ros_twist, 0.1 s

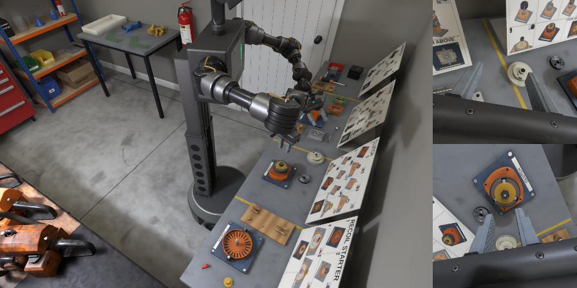R 423 -236 202, 0 0 -100, -81 59 0, 32. L 583 42 173, 57 -59 -57, -72 -69 0, 66. Base. Camera 413 -1126 1100, -25 66 -71, 95 29 -6

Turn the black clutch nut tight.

finished: true
